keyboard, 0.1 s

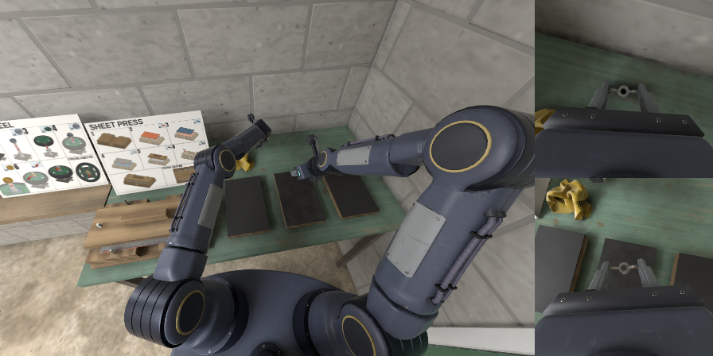R 125 583 476, -27 81 52, 89 0 45, 48. L -72 698 755, -21 81 55, 94 1 34, 48. Base. Camera 719, 0 80 60, 100 0 0

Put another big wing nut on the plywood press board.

R> a4 r1 s2 q2 x10 L> a1 r9 s6 e1 j1 x9
